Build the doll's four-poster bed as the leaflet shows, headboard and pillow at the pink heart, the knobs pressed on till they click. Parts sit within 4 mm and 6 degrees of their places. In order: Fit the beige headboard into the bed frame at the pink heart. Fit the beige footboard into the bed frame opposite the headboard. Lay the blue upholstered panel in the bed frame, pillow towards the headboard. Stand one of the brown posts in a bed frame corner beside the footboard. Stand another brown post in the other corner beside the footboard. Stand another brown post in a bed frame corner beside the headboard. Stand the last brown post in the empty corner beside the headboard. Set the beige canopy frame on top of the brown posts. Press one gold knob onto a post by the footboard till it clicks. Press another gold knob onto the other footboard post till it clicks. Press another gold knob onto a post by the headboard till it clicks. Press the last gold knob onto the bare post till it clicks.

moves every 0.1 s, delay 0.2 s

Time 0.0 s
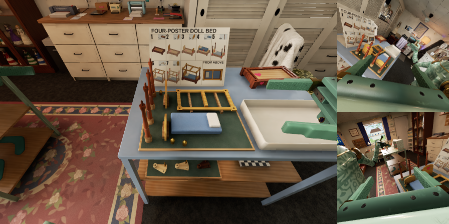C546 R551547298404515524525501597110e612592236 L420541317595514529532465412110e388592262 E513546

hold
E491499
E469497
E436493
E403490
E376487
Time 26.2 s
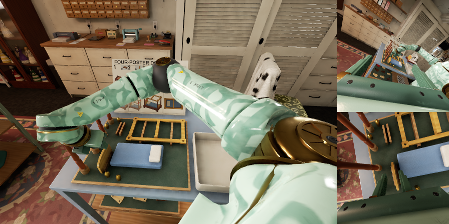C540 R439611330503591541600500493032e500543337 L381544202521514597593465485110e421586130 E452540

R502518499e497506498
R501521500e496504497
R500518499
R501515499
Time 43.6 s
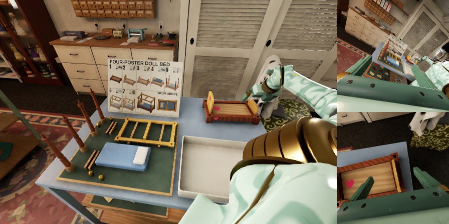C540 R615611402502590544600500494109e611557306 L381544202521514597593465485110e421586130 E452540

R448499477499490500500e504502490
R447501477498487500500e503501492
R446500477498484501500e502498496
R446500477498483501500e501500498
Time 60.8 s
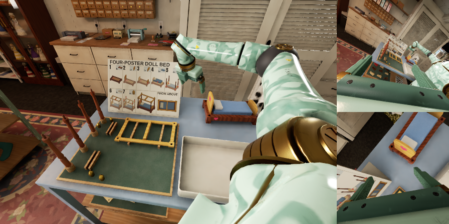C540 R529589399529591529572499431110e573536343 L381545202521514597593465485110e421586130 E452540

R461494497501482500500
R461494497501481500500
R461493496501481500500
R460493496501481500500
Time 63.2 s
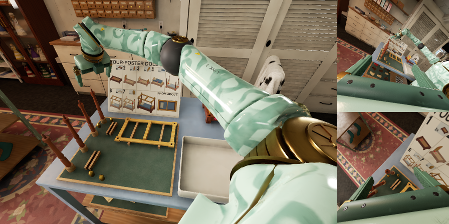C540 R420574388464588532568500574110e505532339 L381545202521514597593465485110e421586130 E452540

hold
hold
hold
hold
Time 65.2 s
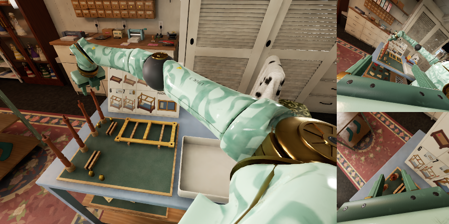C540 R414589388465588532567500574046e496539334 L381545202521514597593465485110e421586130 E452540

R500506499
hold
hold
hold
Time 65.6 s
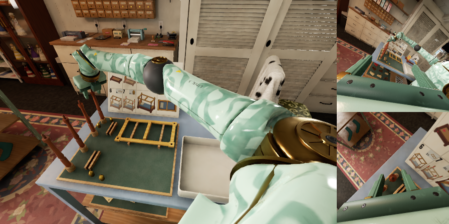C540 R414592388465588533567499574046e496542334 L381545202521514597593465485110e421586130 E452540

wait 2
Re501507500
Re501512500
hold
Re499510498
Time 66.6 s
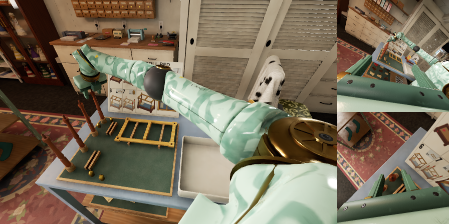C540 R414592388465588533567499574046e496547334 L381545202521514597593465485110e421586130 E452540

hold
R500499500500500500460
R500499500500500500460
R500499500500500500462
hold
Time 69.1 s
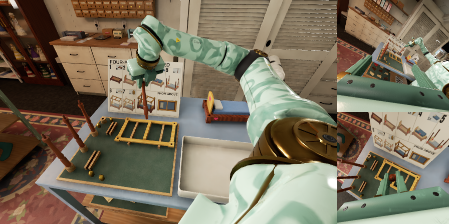C540 R480570370475587543587500550017e563541347 L381545202521514597593465485110e421586130 E452540

R556493497499511500500
R556493499499511500500
R557492500500511499500
R557492502500511499500
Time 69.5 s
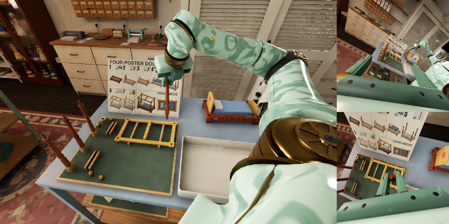C540 R503567368482587545593500536017e582540339 L381545202521514597593465485110e421586130 E452540

R556492505500511500500
R556493508499511500500
R555493510500511499500
R555492513500511499500
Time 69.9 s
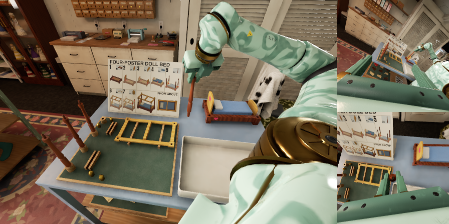C540 R528564369490587547598500520017e599539325 L381545202521514597593465485110e421586130 E452540

R554492516500511500500e517503475
R552492519500511500500
R551493522500511499500
R549493526500511499500
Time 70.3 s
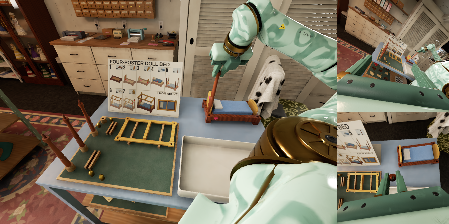C540 R551560374497588548600501505017e609539312 L381545202521514597593465485110e421586131 E452540

R547493529501511500500
R546493531501511500500e498497503
R545493532500511499500e495498509
R544493533500511499500e493497512
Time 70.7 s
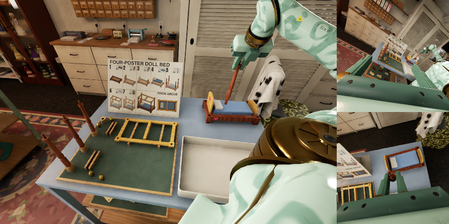C540 R572557385505588547599501488017e611538308 L381545202521514597593465485110e421586130 E452540

R544493533501511499500
R545496533501511499500
R544498533501510499500e487491518
R543505533501510500500e485492520
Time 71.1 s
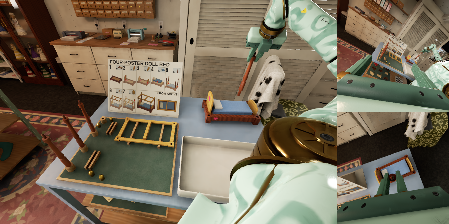C540 R592555398513588545596500473017e608537313 L381545202521514597593465485110e421586130 E452540

R542512532501509499500
R537524528501507499500
R531534524501506499500
R522540517501504499500
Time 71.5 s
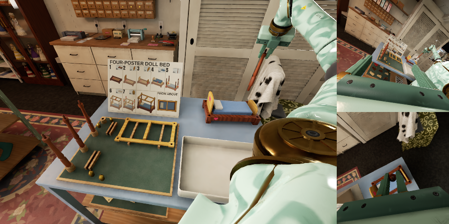C540 R611557412519588543591500459017e602534321 L381545202521514597593465485110e421586130 E452540

R513542511501502499500
R506535506
R502524502
R499512500
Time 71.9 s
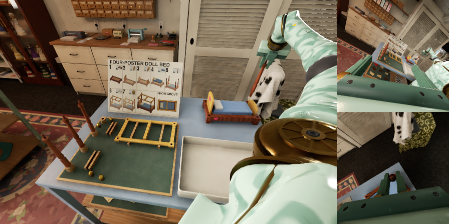C540 R621573420522588542589500454017e598537326 L381545202521514597593465485110e421586130 E452540

R499504500
hold
hold
hold
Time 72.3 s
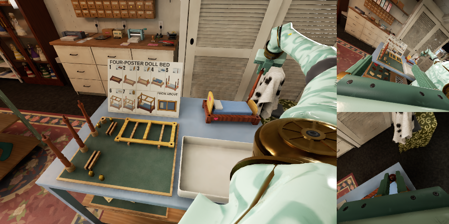C540 R622580420522588543589500454017e598538326 L381545202521514597593465485110e421586130 E452540

hold
hold
R499500499
hold
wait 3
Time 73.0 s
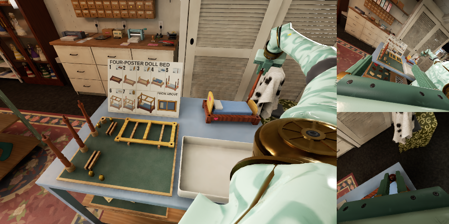C540 R621580420522588543589500454017e598538326 L381545202521514597593465485110e421586130 E452540

R499501498500500499500
R499502497
R500503498
R500504499
R500505500
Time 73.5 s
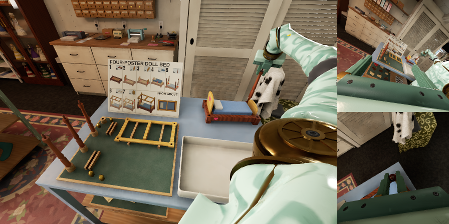C540 R621581420523587543589499454017e599538325 L381545202521514597593465485110e421586130 E452540

R500504500
R500500500
hold
hold
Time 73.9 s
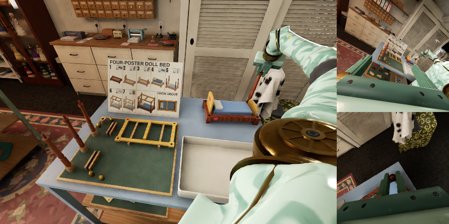C540 R621582420523587543589499454017e600538325 L381545202521514597593465485110e421586131 E452540

hold
hold
hold
R501499500
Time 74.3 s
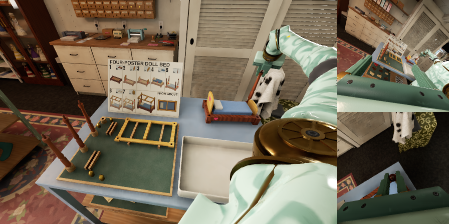C540 R621582420523587543589499454017e599538325 L381545202521514597593465485110e421586131 E452540

R501497500
R500496500
R500497500
R501498500499500499500
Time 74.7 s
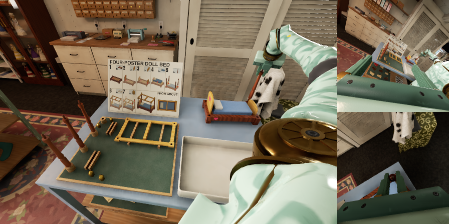C540 R621582420523588542589499454017e599538325 L381545202521514597593465485110e421586130 E452540

hold
R501500500
R500502500
R500503500
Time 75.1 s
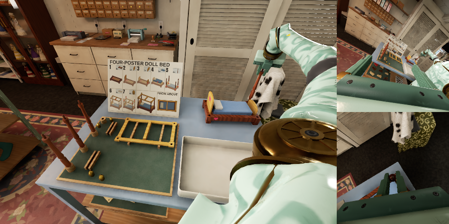C540 R621581420524588542589498454017e598538325 L381545202521514597593465485110e421586130 E452540

R500504500
R500504499
R500500500
hold
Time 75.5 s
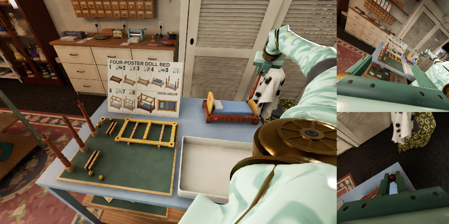C540 R621582420524588542589498454017e598538326 L381545202521514597593465485110e421586130 E452540

hold
R500500499
hold
hold
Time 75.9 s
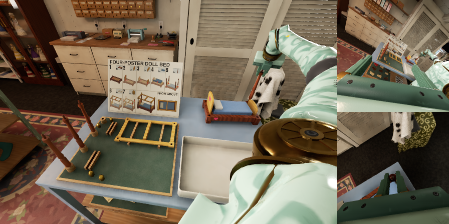C540 R621582420524588542589498454017e598538326 L381545202521514597593465485110e421586130 E452540

hold
R500498500
R500496500
R500496499501500501500
R499498498
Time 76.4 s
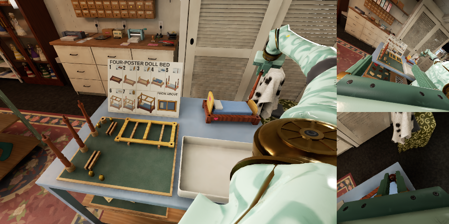C540 R621582420524588542589498454017e598538325 L381545202521514597593465485110e421586130 E452540

R499499498
hold
R500501500
R500503500
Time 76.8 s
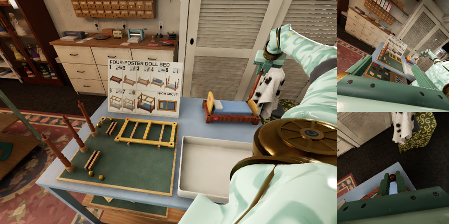C540 R621581419523587543589499454017e599538325 L381545202521514597593465485110e421586130 E452540

R500504500
R500504500
R500504499
R500500500
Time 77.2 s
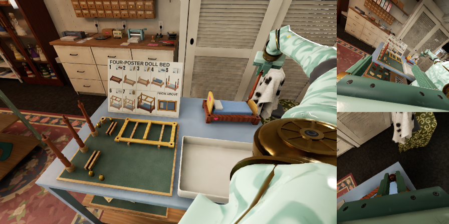C540 R621582420523587543589499454017e599538325 L381545202521514597593465485110e421586130 E452540

hold
hold
hold
hold
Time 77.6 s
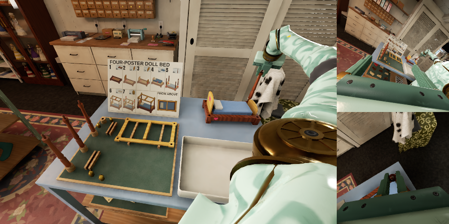C540 R621582419523588543589499454017e599538324 L381545202521514597593465485110e421586130 E452540

hold
hold
R500500499
R500499498
R500500498
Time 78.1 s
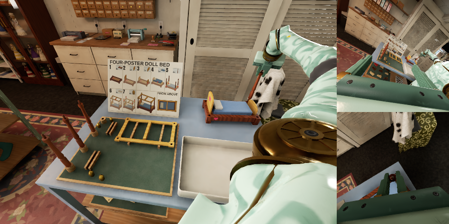C540 R621582419523587543589499454017e599538325 L381545202521514597593465485110e421586130 E452540

hold
R500501499
R501502499
hold
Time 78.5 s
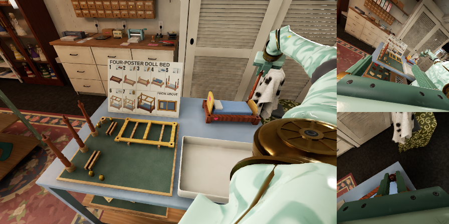C540 R621582419523587543589499454017e600538324 L381545202521514597593465485110e421586130 E452540

R502502501
R501503502
hold
R499504501
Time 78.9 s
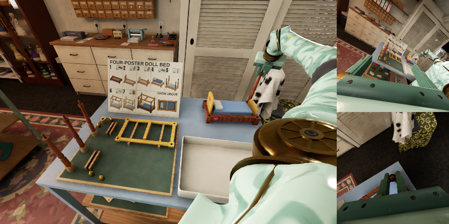C540 R621582419523587543589500454017e600538324 L381545202521514597593465485110e421586131 E452540

R498504500
R499506500
R501508501
R501500501
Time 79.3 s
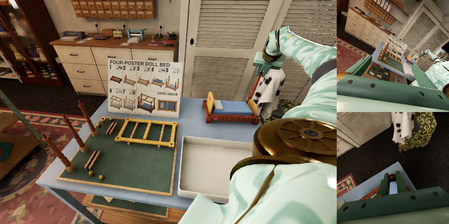C540 R621582419523587543589499454017e600538324 L381545202521514597593465485110e421586131 E452540

hold
R501500501
hold
hold
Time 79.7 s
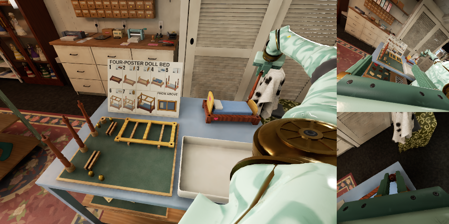C540 R621582419523588542589499454017e600537324 L381545202521514597593465485110e421586130 E452540

hold
hold
R501499500
hold
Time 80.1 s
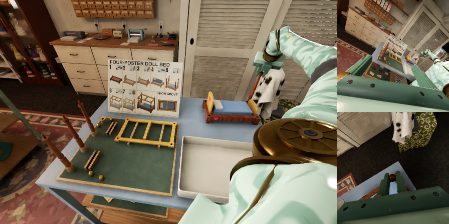C540 R621582419523588542589499454017e600538324 L381545202521514597593465485110e421586130 E452540

hold
R500501500
R500503500
R500504500
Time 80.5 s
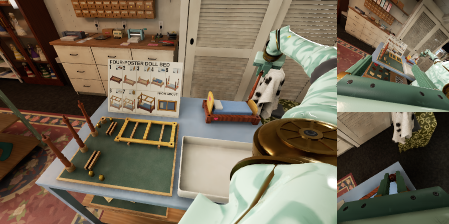C540 R621582419523588543589499454017e600538324 L381545202521514597593465485110e421586130 E452540

R500505500
R500505500
R500505500
R500504500
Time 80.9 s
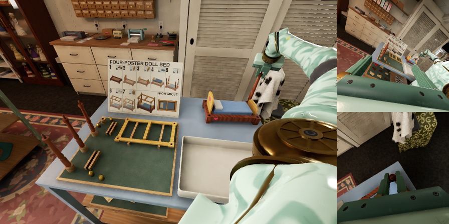C540 R621584419523588543589499454017e600538324 L381545202521514597593465485110e421586130 E452540

R500504500
R500505499
R500505499
R501504500
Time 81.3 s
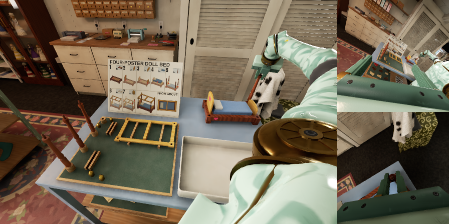C540 R621587419523588543589499454017e599538324 L381545202521514597593465485110e421586130 E452540

R501504500
R500505500
R500505500
R500503500
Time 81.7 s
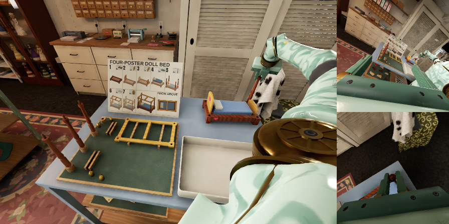C540 R621589419523588543589499454017e600538324 L381545202521514597593465485110e421586130 E452540

R500501499
hold
hold
hold
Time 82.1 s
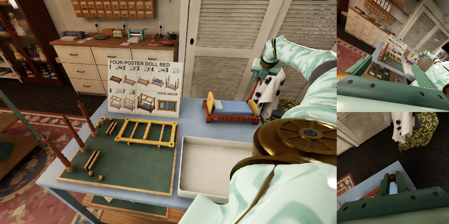C540 R621590419523587543589499454017e600539324 L381545202521514597593465485110e421586130 E452540

R500501500500500500528
hold
hold
hold
R500496500
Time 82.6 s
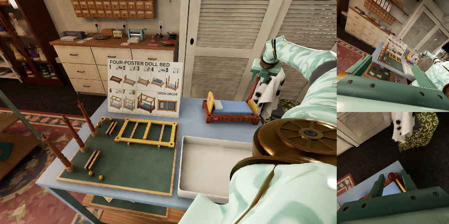C540 R621590419523587543589499454045e600539324 L381545202521514597593465485110e421586130 E452540

R500487500
R500477499
R497465498
R487462496
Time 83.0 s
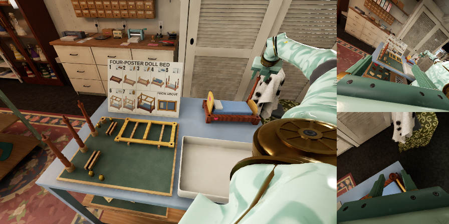C540 R621587419523587543589499454045e600538324 L381545202521514597593465485110e421586130 E452540

R469472492
R456485489500498500500e508496490
R449494487499496500500e506499493
R447498486499494501500
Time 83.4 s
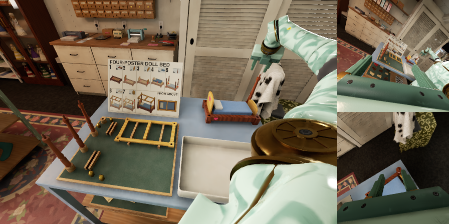C540 R612573417523587543589499454045e601535322 L381545202521514597593465485110e421586130 E452540

R446500487499492501500
R446500487499490501500
R445500487499488501500
R445501486499487501500
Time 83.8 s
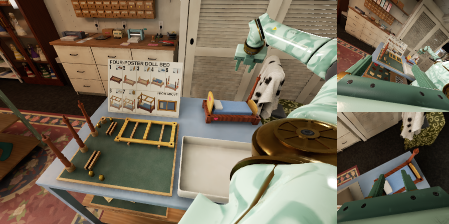C540 R589572412519588545593499463045e603534320 L381545202521514597593465485110e421586130 E452540

R445500486499487501500
R445500486499487501500
R445501486499486501500
R446501486499486500500
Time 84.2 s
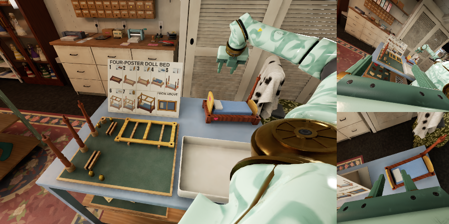C540 R566572406510588546598499481045e602534321 L381545202521514597593465485110e421586130 E452540

R446500486498487500500
R446500486498487501500
R446500486499487501500
R447499486499487500500
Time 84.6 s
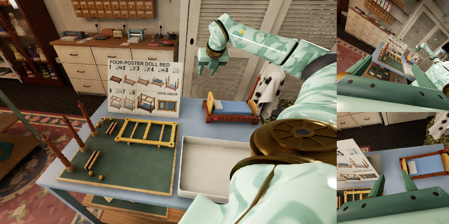C540 R542572400500589546600499501045e596536327 L381545202521514597593465485110e421586130 E452540

R446499486499487500500
R446499486500488500500
R447499486500488500500e470509518
R448499486499487500500e467504517
